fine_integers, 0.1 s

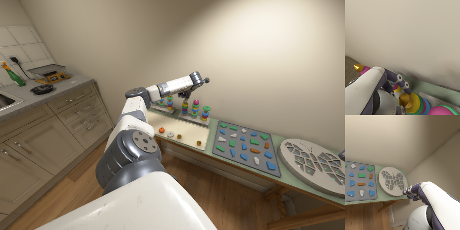R 478 30 423, 0 0 -100, 100 0 0, 96, tips 15 -12 123, 21 106 124, 4 106 125, -13 107 122, -28 104 102. L 494 656 159, 0 0 -100, -2 -100 0, 4, tips 1 -33 124, 29 -59 125, 6 -45 70, -10 -42 62, -22 -40 57. Base. Head 63 40. Camera 90 75 610, 35 68 -64, 89 -46 0
47750,3043,42347,-22218,-22199,3,9600,1494,-1202,12307,2112,10563,12425,395,10632,12533,-1255,10667,12163,-2814,10435,10223,49432,65609,15883,31412,-253,38,420,106,-3280,12394,2860,-5922,12509,620,-4478,6975,-978,-4201,6193,-2177,-4036,5654,0,0,0,10937,6941

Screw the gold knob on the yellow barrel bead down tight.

47720,3076,42348,-22219,-22203,9,9600,1492,-1200,12307,2112,10562,12425,393,10631,12533,-1256,10666,12164,-2815,10434,10224,49371,65680,15910,31416,-260,44,683,-344,-3062,12401,3258,-6194,12513,618,-4478,6941,-980,-4199,6195,-2154,-4037,5667,-12,-19,2,10924,6933
